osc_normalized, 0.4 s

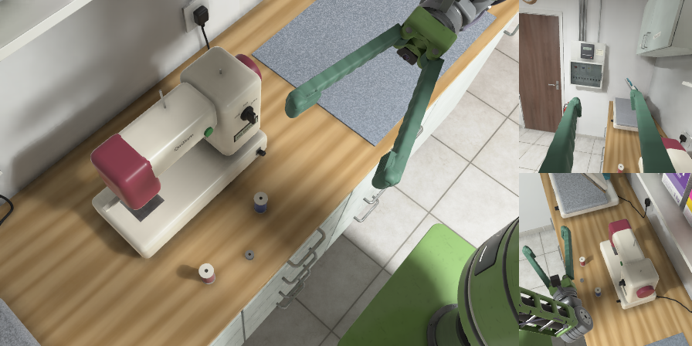R 476 227 528, -7 99 -10, 97 9 24, 125. Camera 347 529 1055, 29 -34 -90, -73 -68 1

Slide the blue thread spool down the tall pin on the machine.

[0.195, -0.062, -0.467, -0.230, 0.164, -0.312, 0.05]
